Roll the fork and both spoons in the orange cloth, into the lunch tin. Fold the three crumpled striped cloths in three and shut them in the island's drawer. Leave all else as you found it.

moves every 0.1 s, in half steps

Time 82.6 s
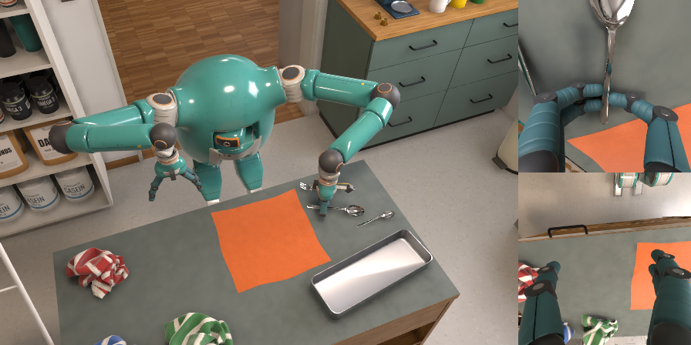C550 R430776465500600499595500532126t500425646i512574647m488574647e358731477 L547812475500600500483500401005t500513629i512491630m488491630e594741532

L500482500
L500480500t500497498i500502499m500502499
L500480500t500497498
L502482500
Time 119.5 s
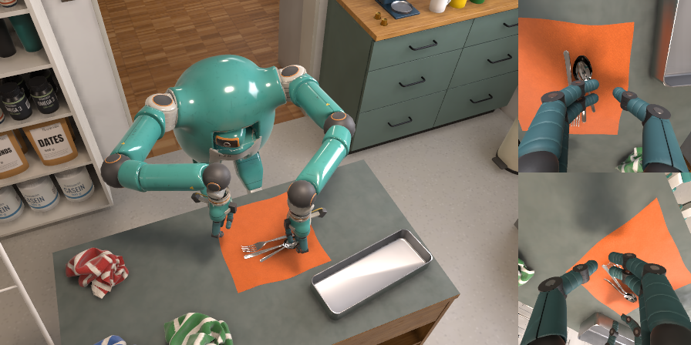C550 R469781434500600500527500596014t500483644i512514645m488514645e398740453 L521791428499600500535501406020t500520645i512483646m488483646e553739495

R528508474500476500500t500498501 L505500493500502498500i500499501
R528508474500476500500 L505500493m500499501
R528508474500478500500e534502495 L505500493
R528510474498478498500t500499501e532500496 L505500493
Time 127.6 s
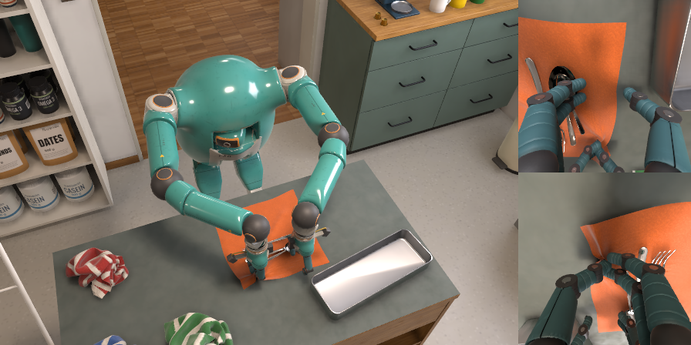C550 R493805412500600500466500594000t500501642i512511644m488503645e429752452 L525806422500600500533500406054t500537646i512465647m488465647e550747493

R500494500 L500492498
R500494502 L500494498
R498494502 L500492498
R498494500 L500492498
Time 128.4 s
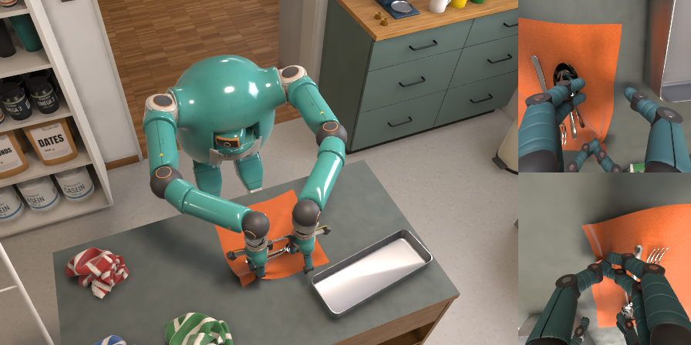C550 R493803413500600500466500594000t500501642i512511644m488503645e429751452 L525802421500600500533500406056t500537646i512464647m488465647e548746492

R500500500 L500500500
hold
hold
hold
L521502516t500498500i500502500m500502500
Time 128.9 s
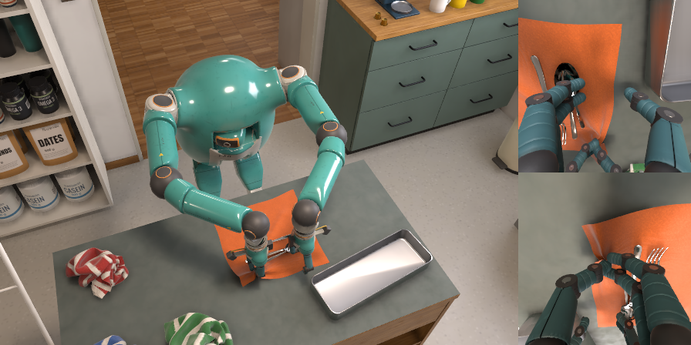C550 R493803413500600500467500594000t500501642i512511644m488503645e429751452 L525802422500600500533500406056t500537646i512464647m488465647e548746492

L541504531t500494500i500505500m500505500
L545506532
L534508526t500497499i500502499m500502499
L520512517t500490498i500508499m500508499
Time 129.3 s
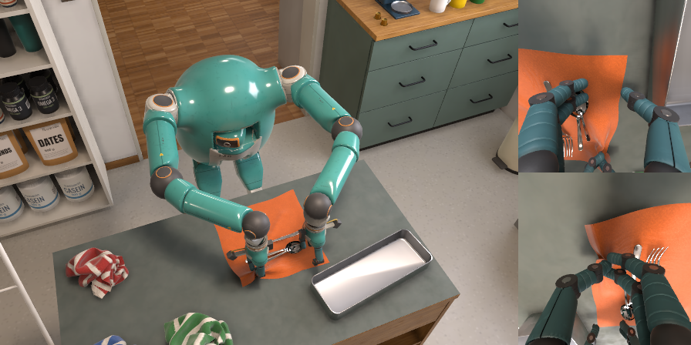C550 R493803413500600500466500594000t500501642i512511644m488503645e429751452 L534804428500600500533500406046t500532646i512469646m488469646e560745497

Rt500514492 L510514510t500499500i500502500m500501500
L507518507
L505520503
L502514502
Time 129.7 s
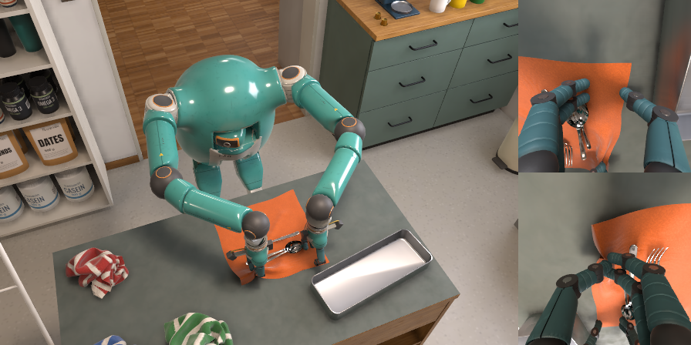C550 R493803413500600500467500594000t500502642i512512644m488503645e429751452 L535808429500600500533500406043t500531646i512471647m488471646e562747499

Ri500490496 Li500499500
hold
hold
hold
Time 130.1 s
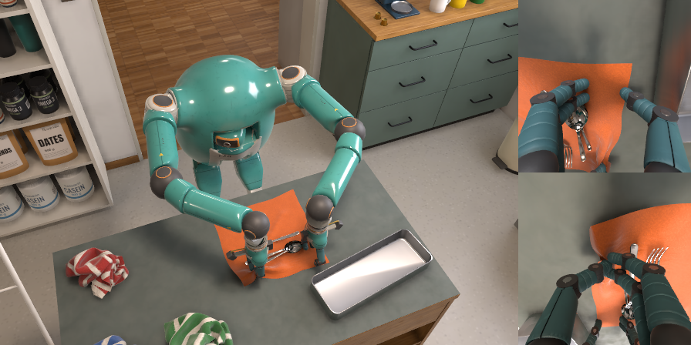C550 R493803413500600500467500594000t500502642i512512644m488503645e429751452 L535808429500600500533500406043t500531646i512470647m488470646e563747499

hold
hold
hold
Rm500486493 L500504500
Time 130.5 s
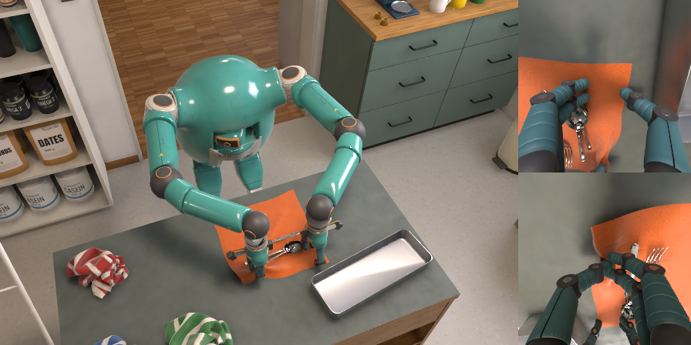C550 R493803413500600500467500594000t500502642i512512645m488503645e429751452 L535808429500600500533500406044t500531646i512470647m488470647e563747499

Ri500489496 L500508500
L500508500
L500510500
hold
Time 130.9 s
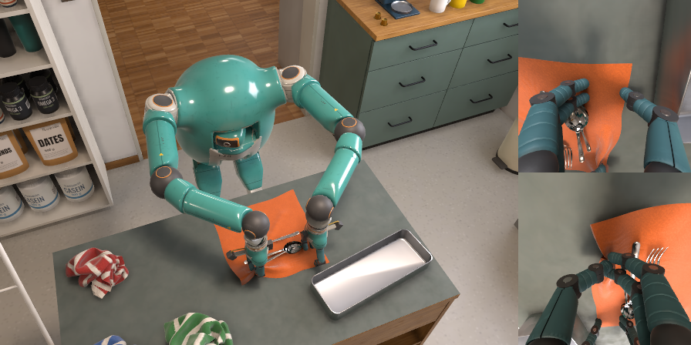C550 R493803413500600500467500594000t500502642i512512645m488503645e429751452 L535808429500600500533500406044t500531646i512470646m488470646e563747499

hold
hold
Rt500514492
hold
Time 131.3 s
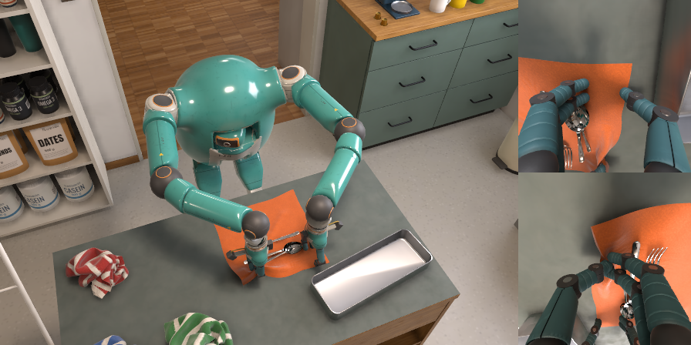C550 R493803413500600500466500594000t500502642i512512645m488503645e429751452 L535808429500600500533500406044t500531646i512470646m488470646e563747499

Lt500501500
Ri500489495
L500508500
Rm500485493
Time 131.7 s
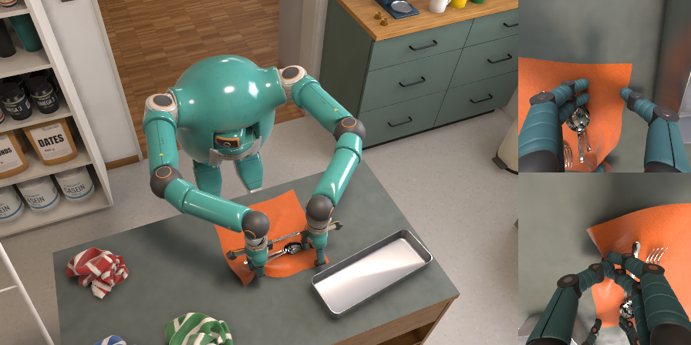C550 R493803413500600500467500594000t500503642i512512645m488503645e429751452 L535808429500600500533500406044t500531645i512470646m488470646e563747499

Lt500501500
Ri500488495
Rt500514491 Li500500501m500499501
hold
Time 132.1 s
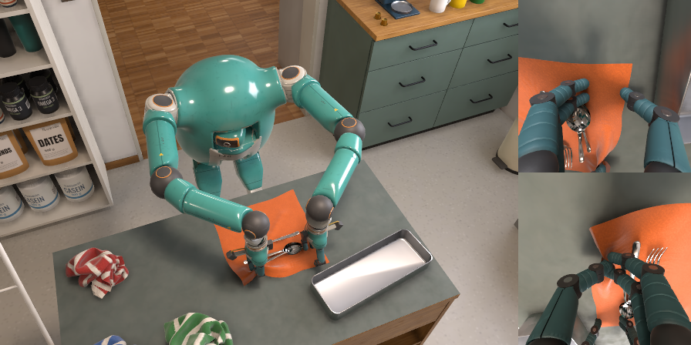C550 R493803413500600500467500594000t500503642i512512645m488503646e429751452 L535808429500600500533500406044t500531645i512470647m488470646e563747499

Lt500496500i500505500m500504500
Lm500505500
L500510500t500495500
Lt500496499i500503499m500503499
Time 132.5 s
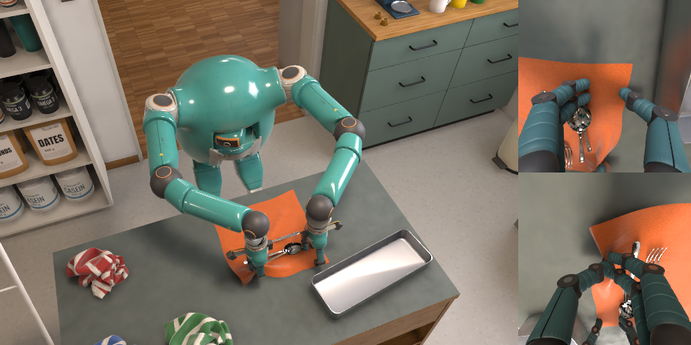C550 R493802413500600500467500594000t500503642i512512645m488503646e429751452 L535808429500600500533500406040t500529646i512472647m488472647e563747499

Lt500488497i500510498m500509498
L500508500t500480494i500516496m500515496
Lt500479493i500518496m500516496
L502506498t500486495i500516496m500512497
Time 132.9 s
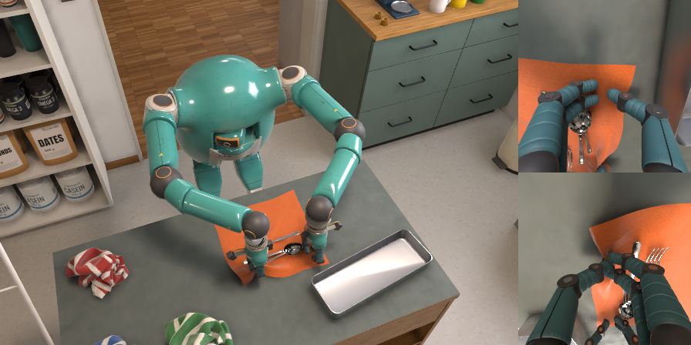C550 R493803413500600500467500594000t500503642i512512645m488503646e429751452 L535809429500600500533500406007t500510640i512485643m488487643e563748499

L502504498t500513505i500492503m500491503
L500500500i500485505
Lm500486504
Lt500510503i500487503m500489503
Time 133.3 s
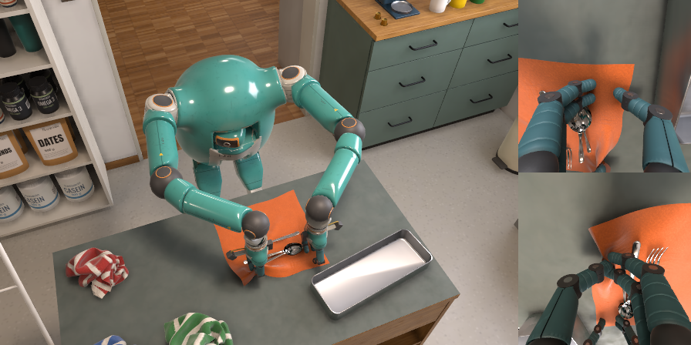C550 R493802413500600500467500594000t500503642i512512645m488503646e429751452 L535808429500600500533500406025t500521645i512480646m488479646e563748499

Lt500507501i500489502m500492502
Lt500508501i500489502m500492502
Li500490502m500492502
Lt500502501i500491502m500492502
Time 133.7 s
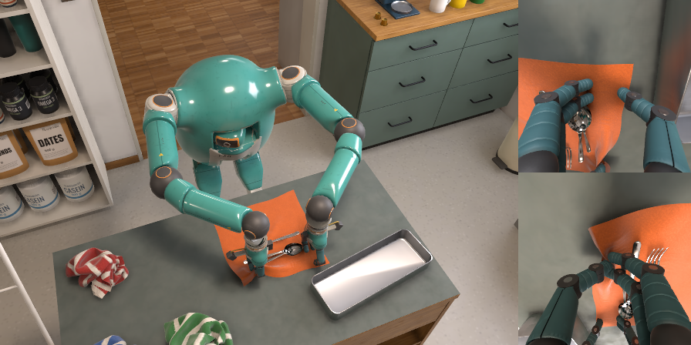C550 R493803413500600500467500594000t500503642i512512645m488503646e429751452 L535808429500600500533500406035t500527646i512475646m488476646e563747498

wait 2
Lt500499500
Lm500493501
hold
Li500494502
hold
Li500495502
Lm500496501
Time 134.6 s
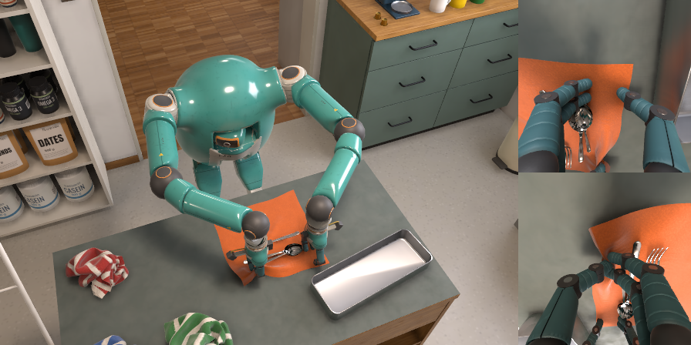C550 R493803413500600500467500594000t500503642i512512645m488503646e429751452 L535808429500600500533500406036t500526646i512474647m488473647e562747498

Lm500497501
Li500495501m500498501
Lm500499501
hold
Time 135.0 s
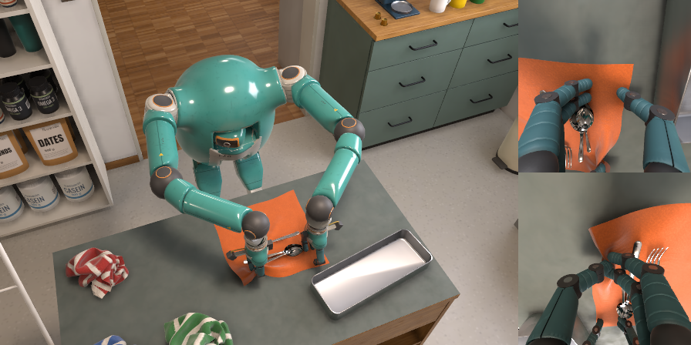C550 R493803413500600500467500594000t500503642i512512645m488503646e429751452 L535808429500600500533500406035t500526646i512475647m488473647e562747498

Lm500499501
L500510502m500500501
Li500496501
Lm500500501
L500508502m500501501
hold
Lm500501500
hold
Li500497501
hold
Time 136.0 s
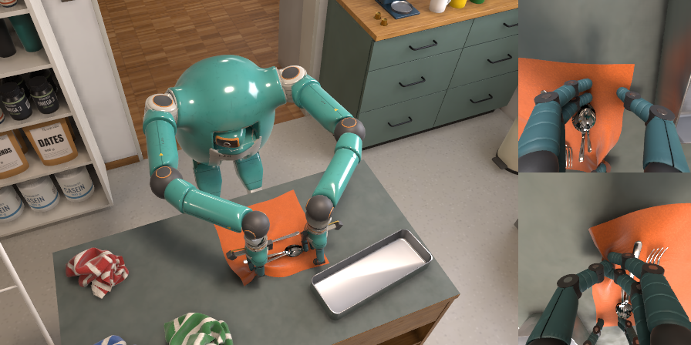C550 R493803413500600500467500594000t500503642i512512645m488503646e429751452 L535808429500600500533500406035t500526646i512475647m488475647e563747499

Lm500501500
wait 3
L500510500i500498501m500502500
hold
L500508500
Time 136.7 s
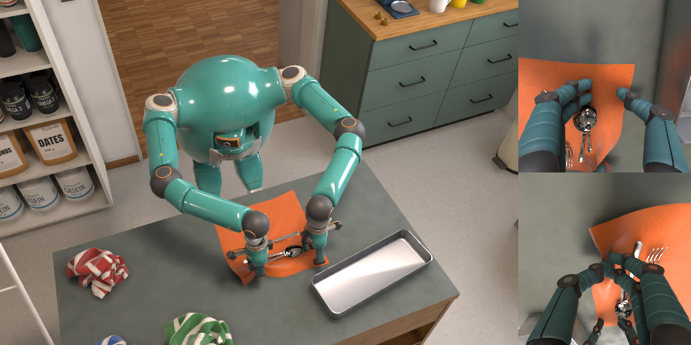C550 R493803413500600500467500594000t500503642i512512645m488503646e429751452 L535808430500600501533500406034t500526646i512475647m488475647e563747499

Li500498500
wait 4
L502510500
Lm500502500
Lt500499500i500499501
L500508500
Lt500499499
hold
Lm500503499
hold
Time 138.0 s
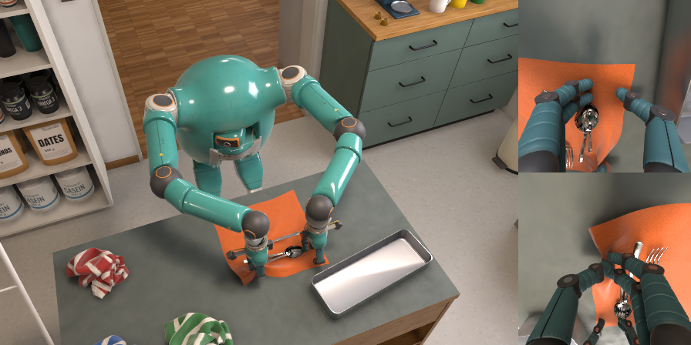C550 R493803413500600500467500594000t500503642i512512645m488503646e429751452 L535808430500600500533500406033t500525645i512475647m488476647e563747499

Lt500501501
Lm500499500
hold
Lm500498501
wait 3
Li500499500
hold
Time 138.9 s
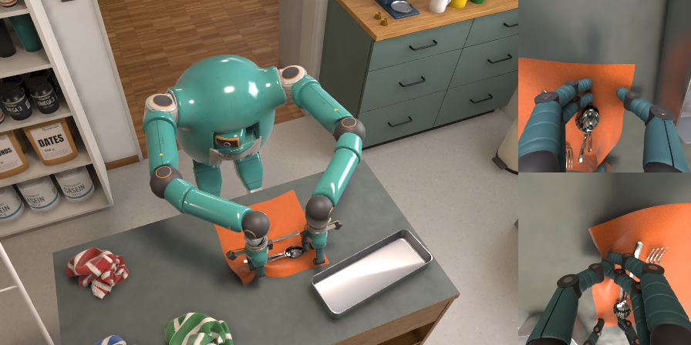C550 R493803413500600500467500594000t500503642i512512645m488503646e429751452 L535808430500600500533500406033t500525646i512475646m488476646e563747499

Lm500499500
Li500500501
L502510500
Lm500499501
hold
L502508500m500498501
hold
Lt500500499
hold
hold
Lt500500501i500501500
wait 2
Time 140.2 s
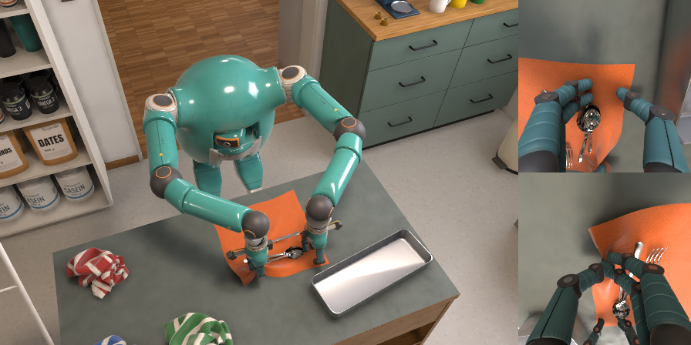C550 R493803413500600500467500594000t500503642i512512645m488503646e429751452 L535808430500600500533500406033t500526646i512475647m488476647e563747499

hold
R500496502 L500496498t500502499i500499500m500495500
R499490504 L500482498t500510499i500491500m500488500
R497486507 L497470496t500509500
R498484509 L497468496t500506500i500493500m500495500
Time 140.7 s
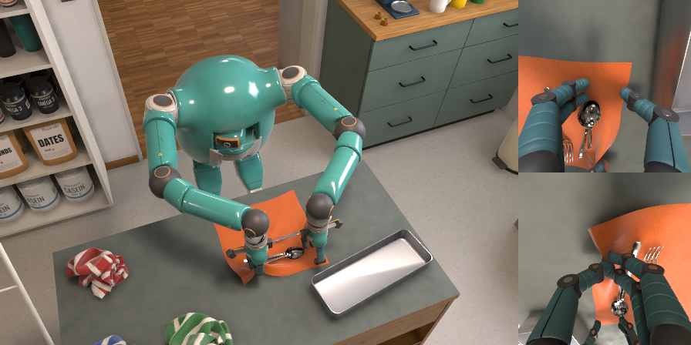C550 R492801414500600500467500594000t500503642i512512645m488503646e428750452 L535805429500600500533500406047t500532645i512469647m488467647e562746499

R498486509 L495472495i500498500
R498486509 L495474495
R498486511 L492474491m500501500
R498486511 L488474490
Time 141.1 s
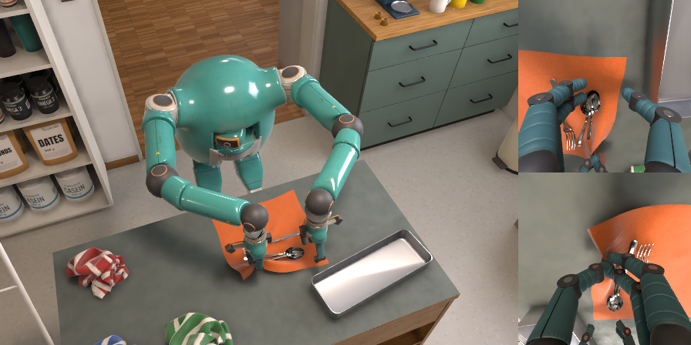C550 R492798416500600500467500594000t500503642i512512645m488503646e427749452 L533799428500600500533500406050t500534645i512467647m488466647e560743498

R498488511 L484476489
R496488511 L481478487
R496486513 L479480486
R496488513 L479482484
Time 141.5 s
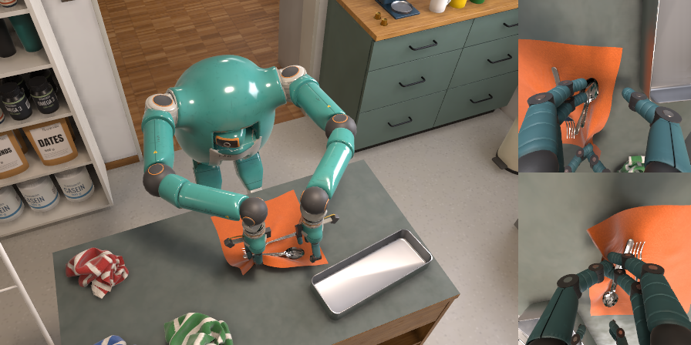C550 R491795418500600499467501594000t500503642i512512645m488503646e425747451 L529794425500600500533500406050t500534645i512467647m488467647e554741495

R500492508 L486488491
R500498502 L495496497
hold
hold
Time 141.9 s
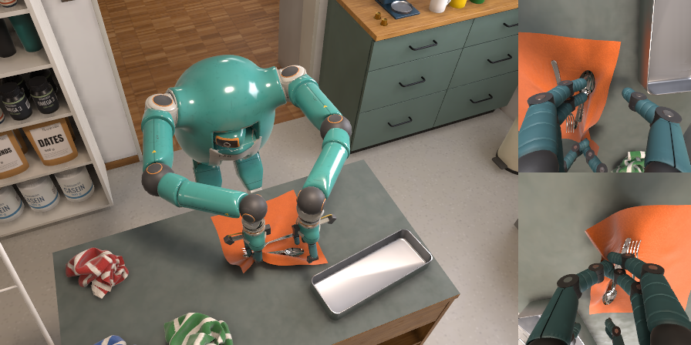C550 R491794419500600500467500594000t500503642i512512645m488503646e424747451 L528792424500600500533500406050t500534645i512467647m488467647e551741494

hold
hold
hold
L515516503500514500500t500496500i500504500m500504500
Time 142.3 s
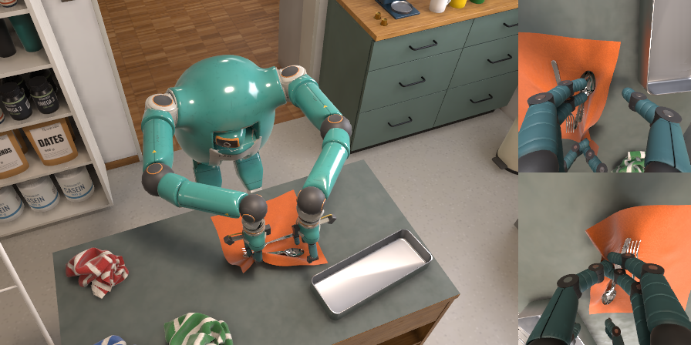C550 R491794419500600500467500594000t500503642i512512645m488503646e424747451 L528792424500600500532500405050t500534645i512467647m488467647e551741494

L528530507500526500500t500489500i500511500m500511500
L532534506500532500500t500495499i500504499m500505499
L525530505500532500500t500498500i500502500m500503500
L517530503500526500500t500499500i500501500m500501500
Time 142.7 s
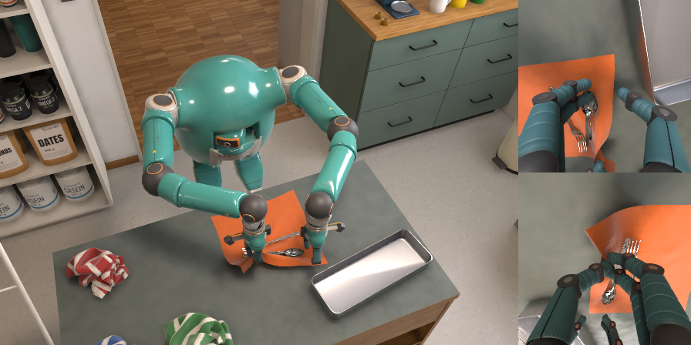C550 R491794419500600500467500594000t500503642i512512645m488503646e424747451 L534800425500600500510500400038t500528645i512473646m488473646e556744496

L511528502500520500500t500490498i500508499m500508499
L504530501500514500500t500498500i500503500m500503500
L502528500500508500500t500496499i500504499m500504499
L502526500500504500500t500490497i500509498m500509498
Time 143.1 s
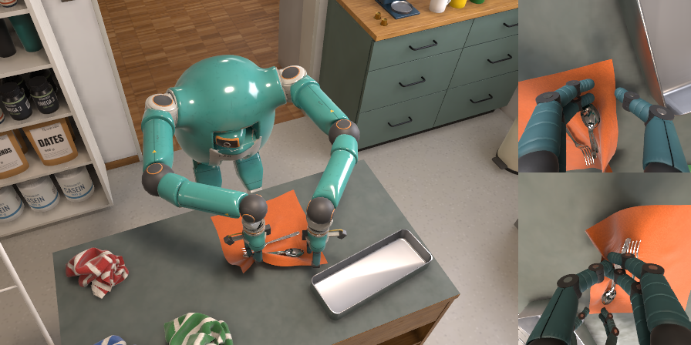C550 R491794419500600500467500594000t500503642i512512645m488503646e424747451 L535806425500600500500500400027t500522644i512478646m488478646e558747496

L502522500t500498500i500502500m500502500
L500512500500502500500t500492498i500507498m500507498
Lt500506502i500496501m500496501
hold
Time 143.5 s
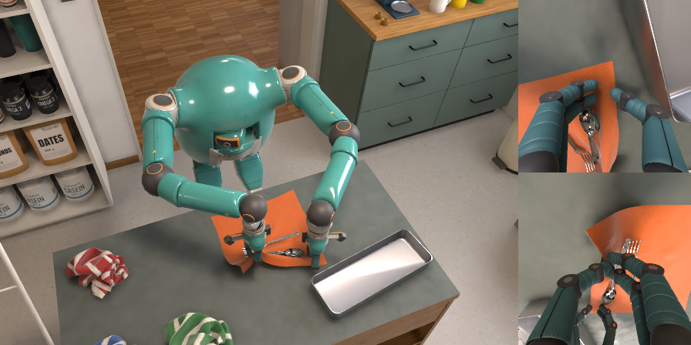C550 R491794419500600500467500594000t500503642i512512645m488503646e424747451 L535808425500600500499500400019t500518644i512482645m488482645e558749496

L500500500i500495502m500495502
Lt500503501
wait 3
L500502500
L500504500
L500506500
L500506500
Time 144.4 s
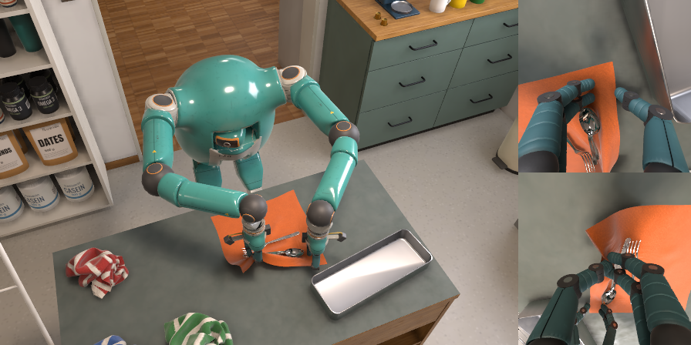C550 R491794419500600500467500594000t500503642i512512645m488503646e424747451 L535808425500600500499500400028t500523645i512478647m488478647e558749496

hold
Lm500499500
hold
hold
Li500499500
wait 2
Lt500496500i500504500m500504500
hold
Lt500496500
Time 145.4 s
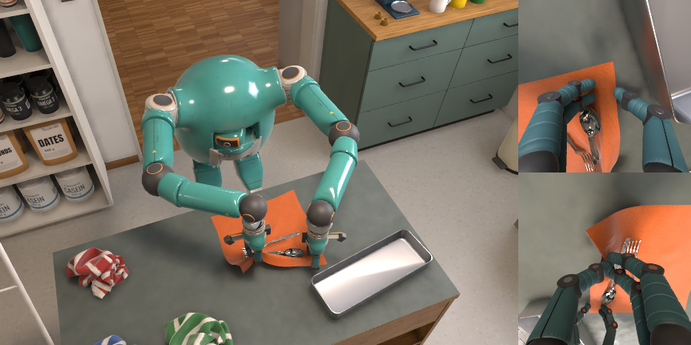C550 R491794419500600500467500594000t500503642i512512645m488503646e424747451 L535808425500600500499500400024t500520645i512479646m488479646e558749496

Lt500496500i500505500m500505500
Lt500496500
Lt500496500i500505500m500505500
Lt500496500i500505500m500501500
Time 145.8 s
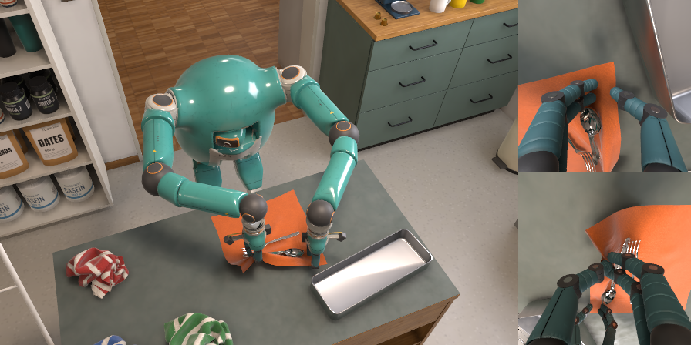C550 R491794419500600500467500594000t500503642i512512645m488503646e424747451 L535808426500600501499501400017t500516645i512483647m488480647e558749496

Lt500496500i500505500
Lt500496501i500505500
L500504498t500496501i500505500
Lt500495500i500506500m500501500
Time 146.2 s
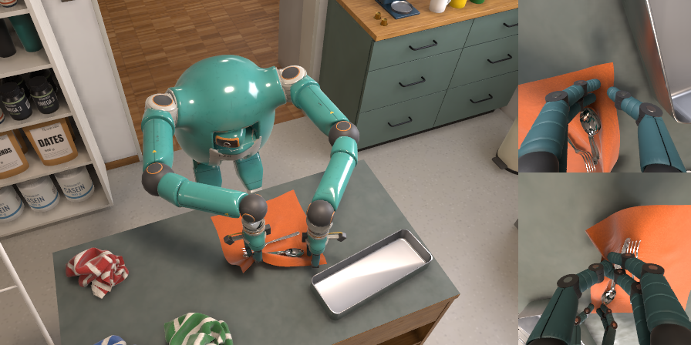C550 R491794419500600500467500594000t500503642i512512645m488503646e424747451 L535808425500600500499500400011t500512646i512487647m488480647e558749496

Lt500494500i500506500
L500506500t500494499i500504499
Lt500494500i500502499
Lt500494500
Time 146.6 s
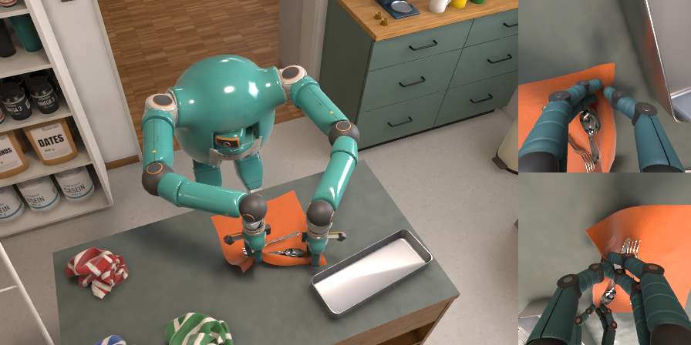C550 R491794419500600500467500594000t500503642i512512645m488503646e424747451 L535808425501600500499500400005t500506646i512488647m488481647e558749496

Lt500495498i500506498m500504499
Lt500488493i500513495m500511496
L500504502t500481488i500519492m500517494
Lt500483489i500517492m500515494
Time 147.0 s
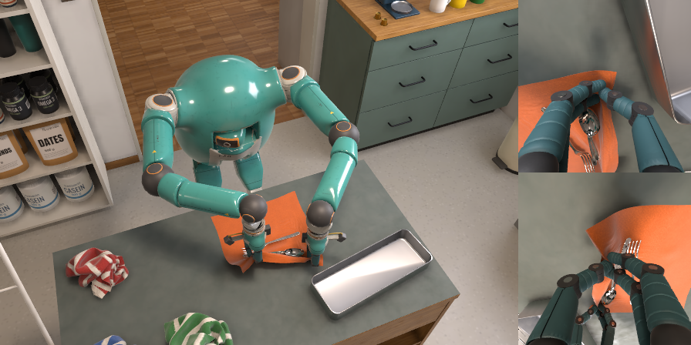C550 R491794419500600500467500594000t500503642i512512645m488503646e424747451 L535808425500600500499500400000t500500643i512494645m488487645e558749496

hold
Li500513494m500511496
L500502500i500513494
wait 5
L500492502500496500500
